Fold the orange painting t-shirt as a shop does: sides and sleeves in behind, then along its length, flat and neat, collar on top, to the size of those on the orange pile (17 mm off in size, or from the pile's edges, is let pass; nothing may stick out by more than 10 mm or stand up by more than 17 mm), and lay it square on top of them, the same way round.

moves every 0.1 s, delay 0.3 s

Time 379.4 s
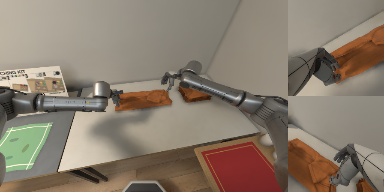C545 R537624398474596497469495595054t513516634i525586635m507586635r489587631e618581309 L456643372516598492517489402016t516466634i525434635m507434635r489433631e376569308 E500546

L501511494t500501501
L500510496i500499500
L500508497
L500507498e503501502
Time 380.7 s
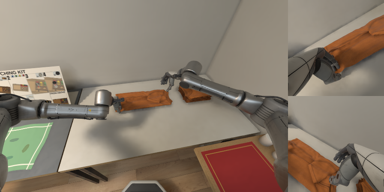C545 R537624398474596497469495595054t513516634i525586635m507586635r489587631e618581309 L457652367517598489517486403014t516465635i525434635m507435635r489433631e377574307 E500546

L501503498
L501503498
L500504498499500500500m500497502
L500504498r499500501
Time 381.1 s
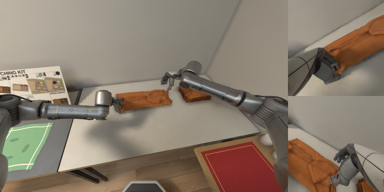C545 R537624398474596497469495595054t513516634i525586635m507586635r489587631e618581309 L457653367517598489517487402014t516465635i525434636m507436634r489434631e377575307 E500546

Li500500499m500496502
hold
L500505498i500499500m500495503
hold
Lm500494503
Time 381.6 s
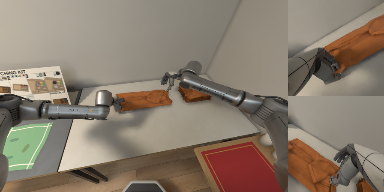C545 R537624398474596497469495595054t513516634i525586635m507586635r489587631e618581309 L457653368516598489517486402013t516465635i525435635m506436634r488434631e377575307 E500546

Lr500498500
Lm500493504
L500500499500500500500i500498500
L500501498m500492504r501498501
L500503498499500499500m501493503
L499500498i500501500m501493503
L499497499i500501500
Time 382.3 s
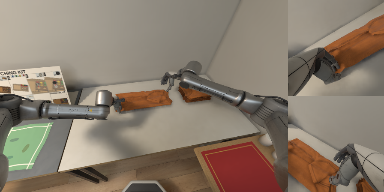C545 R537624398474596497469495595054t513516634i525586635m507586635r489587631e618581309 L457653368516598490517487402014t516465635i525434635m506435635r488433631e377575307 E500546

L500493501
L500489503r500501500
L499486506m500498500
L498485509m500504498
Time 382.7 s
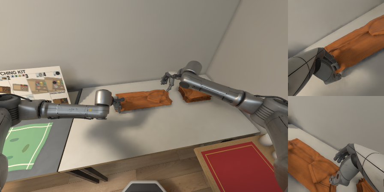C545 R537624398474596497469495595054t513516634i525586635m507586635r489587631e618581309 L457651367517598489517486403016t516465635i525434635m507430638r489432632e377574307 E500546

L498486512m500505497
L497488515
L497489518m500502499
L497490520e508490510
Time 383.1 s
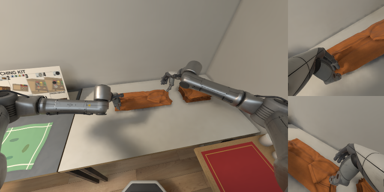C545 R537624398474596497469495595054t513516634i525586635m507586635r489587631e618581309 L457646372517598489517486403015t516465635i525434635m507432636r489434632e377570308 E500546

L496493522
L496496523
L496498522
L496500522
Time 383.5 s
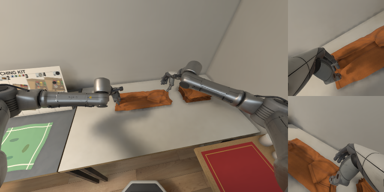C545 R537624398474596497469495595054t513516634i525586635m507586635r489587631e618581309 L455642381517598488517485403015t516465635i525434635m507434635r489434632e379566312 E500546

L496503521
L497505520500500500500
L496506519
L497508516
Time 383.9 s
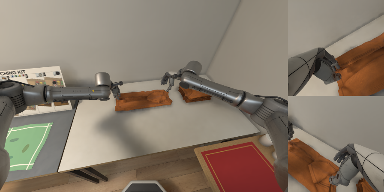C545 R537624398474596497469495595054t513516634i525586635m507586635r489587631e618581309 L453643391517598488517485403015t516465635i525434635m507434635r489434632e383566315 E500546

L497510513
L498511510e511504507
L499511506e509505505
L499509504
